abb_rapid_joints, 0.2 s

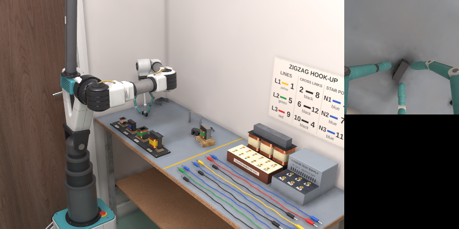R joints 95 -1 -95 72 -89 85 68, 511 184 823, 0 0 -100, -100 -8 0, 43, tips 0 -29 199, 23 14 199, -25 15 199. Torso joints 269. Base. Camera -622 -1761 1837, 51 75 -42, 82 -57 0
MoveAbsJ [95.3,-0.9,-95.2,72.1,-89.4,84.9,68.3], vmax, fine, tool0;
g_MoveTo 43.4;
Set_thumb [0.0,-28.8,199.2];
Set_index [23.0,13.5,199.2];
Set_middle [-24.8,14.5,199.1];
Set_torso [268.5];
Set_base [0.0,0.0,0.0];

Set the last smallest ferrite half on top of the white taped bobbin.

MoveAbsJ [95.3,-0.9,-95.3,72.1,-89.5,84.8,68.3], vmax, fine, tool0;
g_MoveTo 36.8;
Set_thumb [0.0,-25.3,199.2];
Set_index [20.1,12.1,199.1];
Set_middle [-21.1,12.4,199.1];
